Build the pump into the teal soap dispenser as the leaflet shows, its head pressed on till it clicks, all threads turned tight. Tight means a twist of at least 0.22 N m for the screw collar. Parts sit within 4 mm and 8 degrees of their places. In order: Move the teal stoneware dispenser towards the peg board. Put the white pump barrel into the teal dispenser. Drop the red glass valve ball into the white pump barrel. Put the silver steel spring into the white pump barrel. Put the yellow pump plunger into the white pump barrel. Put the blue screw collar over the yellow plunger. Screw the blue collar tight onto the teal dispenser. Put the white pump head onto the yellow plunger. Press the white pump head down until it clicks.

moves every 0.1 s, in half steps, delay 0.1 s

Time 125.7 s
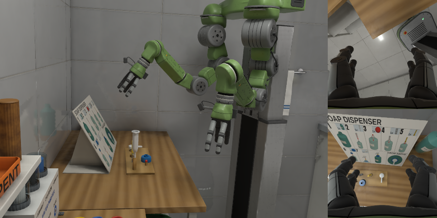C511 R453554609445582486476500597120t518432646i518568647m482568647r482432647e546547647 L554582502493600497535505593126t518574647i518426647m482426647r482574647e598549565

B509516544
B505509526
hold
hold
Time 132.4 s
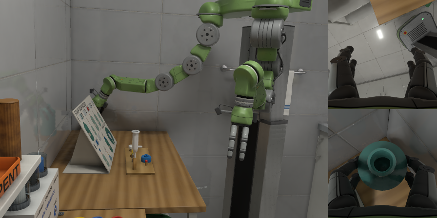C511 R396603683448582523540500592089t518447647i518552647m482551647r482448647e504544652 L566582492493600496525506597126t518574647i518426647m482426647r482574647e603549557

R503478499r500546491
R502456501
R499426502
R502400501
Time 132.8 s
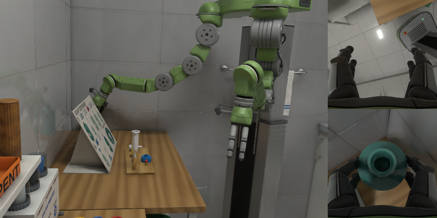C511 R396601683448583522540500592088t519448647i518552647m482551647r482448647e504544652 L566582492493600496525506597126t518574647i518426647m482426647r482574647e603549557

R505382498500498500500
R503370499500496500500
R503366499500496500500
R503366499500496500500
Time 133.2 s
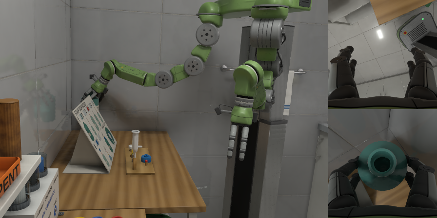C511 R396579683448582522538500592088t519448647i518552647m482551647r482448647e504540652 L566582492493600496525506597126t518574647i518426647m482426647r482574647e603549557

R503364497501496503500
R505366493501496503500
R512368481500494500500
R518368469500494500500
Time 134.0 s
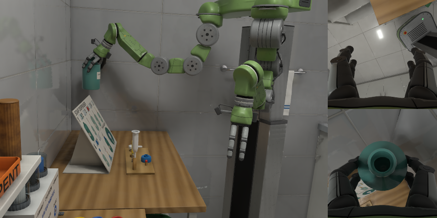C511 R401530674446582518532500595088t519448647i518552647m482551647r482448647e498522651 L566582492493600496525506597126t518574647i518426647m482426647r482574647e603549557

R557454394500494500500
R559474388500494500500
R560492386498494499500
R560502386498494499500
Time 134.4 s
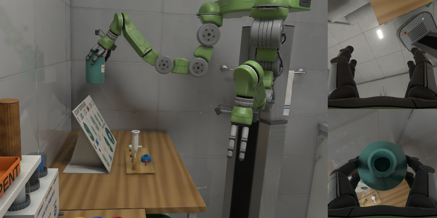C511 R411521653445582516528500596088t519448647i518552647m482551647r482448647e503521642 L566582492493600496525506597126t518574647i518426647m482426647r482574647e603549557

R559510388500492500500
R559514388500492500500
R559516388500494500500
R559518388498494499500
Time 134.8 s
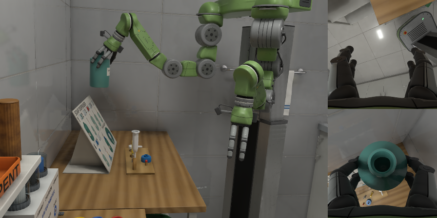C511 R423524630444582513523500597088t519448647i518552647m482551647r482448647e512526632 L566582492493600496525506597126t518574647i518426647m482426647r482574647e603549557

R559518388498492499500
R559518388500492500500
R561516389500492500500
R557516398
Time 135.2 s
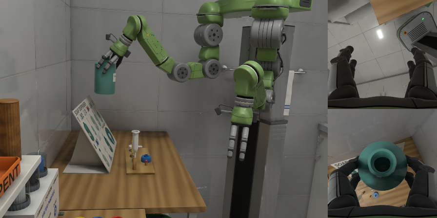C511 R434528607443582511519500598088t519448647i518552647m482551647r482448647e521529624 L566582492493600496525506597126t518574647i518426647m482426647r482574647e603549557

R536508437498496499500
R515502476
hold
hold
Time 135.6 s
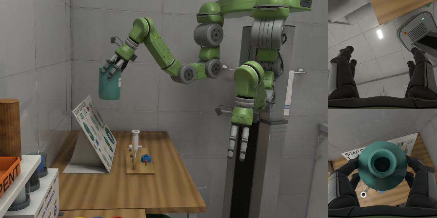C511 R442531592443582509516500599088t519448647i518552647m482551647r482448647e525530620 L566582491493600496525505597126t518574647i518426647m482426647r482574647e603549557

hold
hold
R506494502
hold
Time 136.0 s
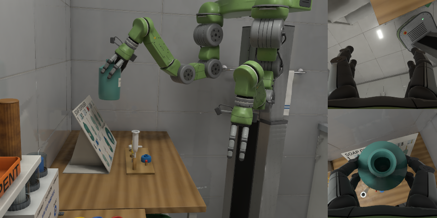C511 R441531592444582508516501599088t519448647i518552647m482551647r482448647e525530620 L566582492493600496525506597126t518574647i518426647m482426647r482574647e603549557

hold
hold
R525504458500498500500
R546512413502494501500
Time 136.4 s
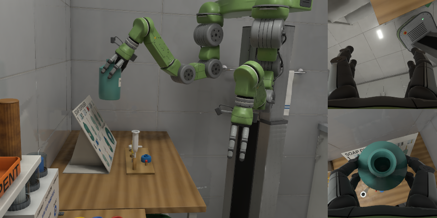C511 R441531592444582508516501599088t519448647i518552647m482551647r482448647e525530620 L566582492493600496525506597126t518574647i518426647m482426647r482574647e603549557

R560518391502494501500
R561516389500494500500
R560520391498494499500
R557520394497492501500
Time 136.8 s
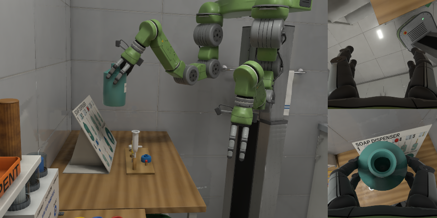C511 R452535572443582507512499599088t519448647i518552647m482551647r482448647e529531613 L566582492493600496525506597126t518574647i518426647m482426647r482574647e603549557

R556528396
R554534399498494499500
R555544402498492499500
R552552405500492500500
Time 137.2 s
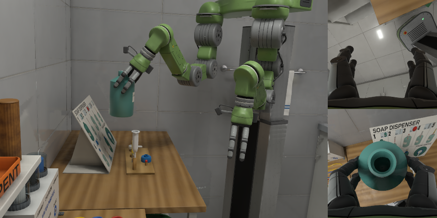C511 R463542550443582505508500600088t519448647i518552647m482551647r482448647e532531603 L566582492493600496525506597126t518574647i518426647m482426647r482574647e603549557

R550564410500494500500
R544572419497494501500
R539586430497494501500
R534596441498494499500
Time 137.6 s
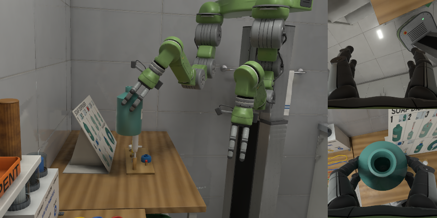C511 R473555530443582503504499600088t519448647i518552647m482551647r482448647e536534595 L566582491493600496525506597126t518574647i518426647m482426647r482574647e603549557

R529604454
R522608464497496501500
R515606476497496501500
R509600489498496499500
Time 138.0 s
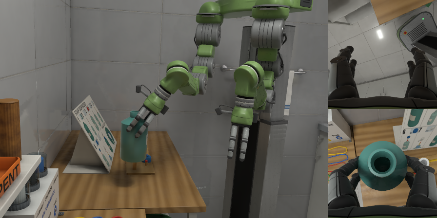C511 R479577519443582501501499600088t519448647i518552647m482551647r482448647e539539591 L566582491493600496525506597126t518574647i518426647m482426647r482574647e603549558

R506576496
R504554502
R501524503497498501500
R500506504
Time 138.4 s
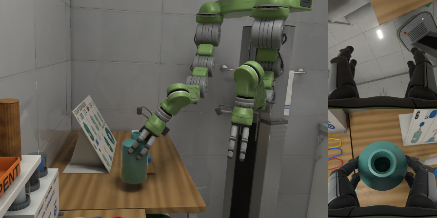C511 R480595517443582500500499600088t519448647i518552647m482551647r482448647e539542590 L566582491493600496525505597126t518574647i518426647m482426647r482574647e603549558

hold
hold
hold
hold
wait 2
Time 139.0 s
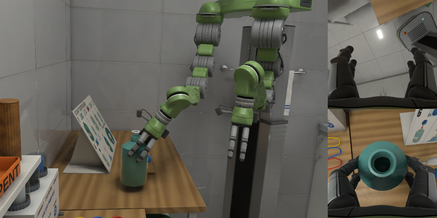C511 R480596517443582499499500600088t519448647i518552647m482551647r482448647e539543591 L566582491493600496525505597126t518574647i518426647m482426647r482574647e603549558

hold
R500494504
hold
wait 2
R503508503
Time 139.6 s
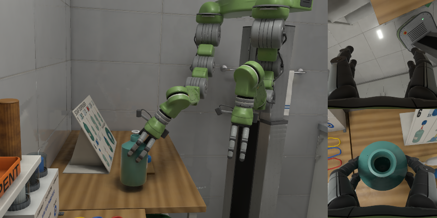C511 R479596517443582499499500600088t519448647i518552647m482551647r482448647e539543591 L566582491493600496525505597126t518574647i518426647m482426647r482574647e603549558

R504522502
R503526503
R501518503
R501514503
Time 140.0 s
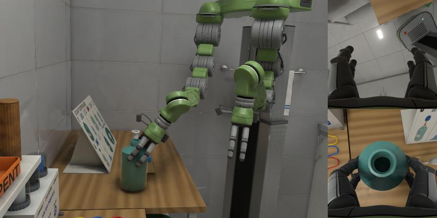C511 R479601517443582499499500600088t519448647i518552647m482551647r482448647e539544591 L566582491493600496525505597126t518574647i518426647m482426647r482574647e603549558

R501514503t500520500i500465496m500465496r500536496
R501506503t500507500i500488500m500488500r500512500
Rt500499500i500501500m500501500r500499500
Rt500499500i500501500m500501500r500499500
